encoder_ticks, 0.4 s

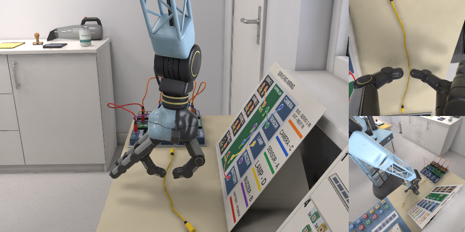R joints 42 66 36 115 106 -35 67, 578 -106 34, -9 3 -100, -94 33 9, 14, tips 0 -20 158, 30 125 157, 0 18 160, -30 122 159. Torso joints 579. Base. Camera 339 -862 463, 30 89 -33, 95 -33 -2
2531,2794,2458,3352,3259,1653,2814,14,0,-20,158,30,125,157,0,18,160,-30,122,159,579,0,0,2048

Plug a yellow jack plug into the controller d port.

2441,2782,2477,3344,3260,1651,2902,14,0,-20,158,30,125,157,0,18,160,-30,126,156,579,0,0,2048
